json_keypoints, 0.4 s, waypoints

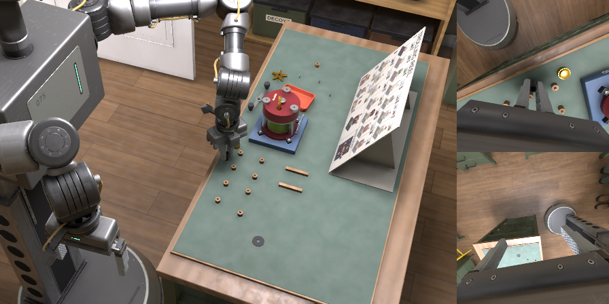R 441 -371 457, 0 0 -100, -99 -10 0, 110. L 444 287 44, 0 0 -100, 59 81 0, 13. Base. Camera 868 -813 1418, -23 61 -76, 93 37 2
{"right": {"points": [441.0, -371.0, 577.4, 505.8, -364.5, 457.4, 376.5, -378.1, 457.3]}, "left": {"points": [444.1, 287.3, 163.6, 453.4, 300.3, 43.6, 434.0, 273.8, 43.7]}, "base": [0.0, 0.0, 0.000]}

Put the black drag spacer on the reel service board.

{"right": {"points": [440.1, -370.6, 578.1, 504.8, -364.1, 458.1, 375.6, -377.6, 458.0]}, "left": {"points": [443.5, 287.8, 155.3, 456.6, 304.9, 35.2, 430.2, 269.9, 35.3]}}
